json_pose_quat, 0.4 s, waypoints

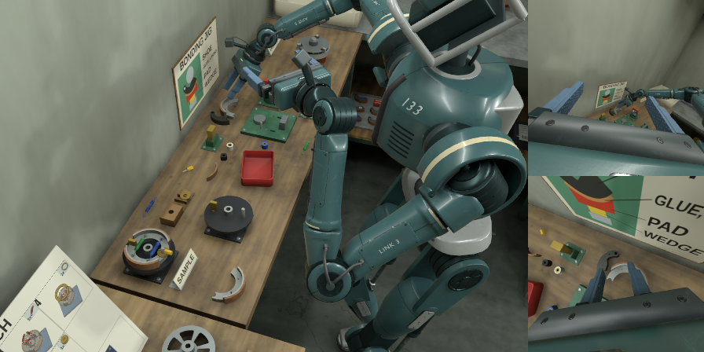R 455 -529 910, 58 13 -81, 22 -98 0, 40. L 376 -55 1298, 40 -91 -7, -92 -40 2, 110. Base. Camera 492 860 1888, -8 -71 -70, -99 10 0
{"right": {"position": [0.455, -0.529, 0.910], "rotation": [0.035, -0.945, -0.104, -0.308], "gripper": 0.040}, "left": {"position": [0.376, -0.055, 1.298], "rotation": [0.379, 0.616, -0.394, 0.567], "gripper": 0.110}, "base": [0.000, 0.000, 0.000]}

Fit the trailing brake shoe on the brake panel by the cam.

{"right": {"position": [0.446, -0.571, 0.885], "rotation": [0.089, -0.912, -0.280, -0.286]}}
